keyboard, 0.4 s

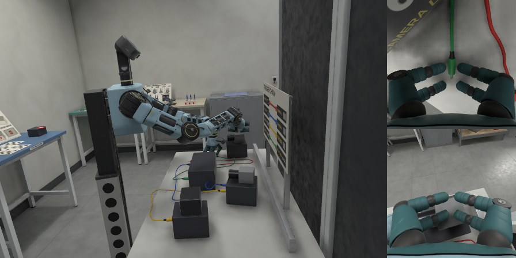R 245 426 1485, 25 60 76, 95 0 -31, 8, tips 19 -12 109, 19 12 109, -19 12 109, -19 -12 109. L 74 588 1483, -3 100 2, -63 0 -78, 16, tips 19 16 109, 19 -16 109, -19 -16 109, -19 16 109. Base. Camera 1434, -2 26 97, 100 8 0

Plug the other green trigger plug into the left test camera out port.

L> f1 x6 thumb 0 -5 0 index 0 5 0 middle 0 4 0 ring 0 -5 0
